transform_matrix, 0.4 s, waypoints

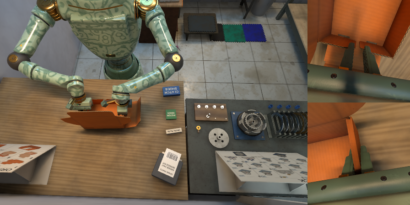R 561 -105 30, 55 2 -84, 4 -100 0, 10. L 530 114 71, 1 -11 -99, -100 -5 0, 20. Base. Camera 893 291 984, -41 -2 -91, -1 100 -1
right matrix: 0.836 0.040 0.548 0.561 0.034 -0.999 0.021 -0.105 0.548 0.001 -0.836 0.030; gripper: 0.010
left matrix: 0.050 -0.999 0.009 0.530 -0.993 -0.051 -0.105 0.114 0.105 -0.004 -0.994 0.071; gripper: 0.020
base: 0.000 0.000 0.000

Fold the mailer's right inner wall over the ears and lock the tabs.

right matrix: 0.838 0.038 0.545 0.562 0.035 -0.999 0.017 -0.106 0.545 0.005 -0.839 0.014; gripper: 0.009
left matrix: 0.054 -0.999 0.000 0.531 -0.993 -0.054 -0.105 0.115 0.105 0.006 -0.995 0.061; gripper: 0.021
base: 0.000 0.000 0.001
